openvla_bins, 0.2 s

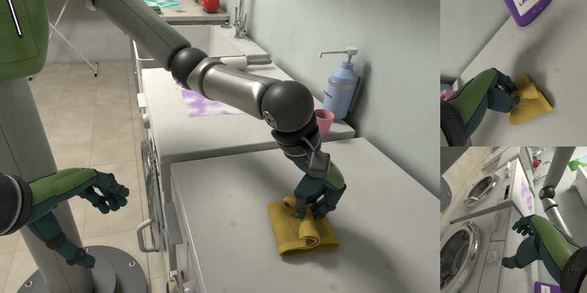R -172 118 423, 41 70 58, 0 -64 77, 73, tips 15 3 124, 21 91 125, 4 90 125, -13 91 122, -27 93 108. L 158 120 552, -22 81 54, -97 -10 -23, 5, tips 16 -38 123, 21 -59 125, 4 -58 125, -12 -54 121, -27 -55 110. Camera 1300, 5 -82 -57

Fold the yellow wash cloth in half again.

128 128 128 128 128 128 195 128 128 128 128 128 128 128 128 128 128 128 128 128 128 128 129 130 130 128 128 128 0 127 131 130 129 127 129 128 128 128 128 126 129 128 127 128
